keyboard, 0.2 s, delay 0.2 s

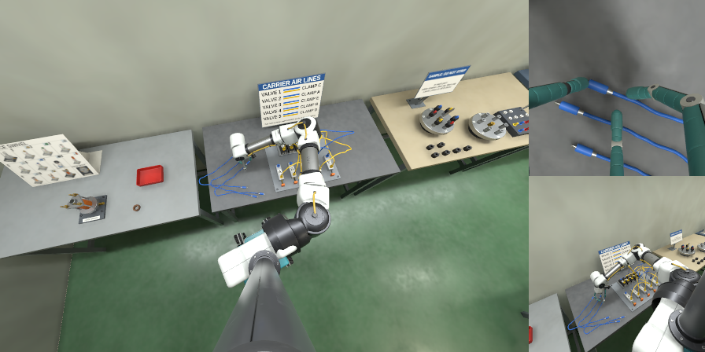R -136 1108 513, 2 100 2, -75 3 -66, 45, tips 0 -47 200, 17 10 199, -17 10 200. Base. Head -28 69. Camera 1141, 0 93 36, 100 0 0

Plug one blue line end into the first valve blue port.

> d1 f7 q4
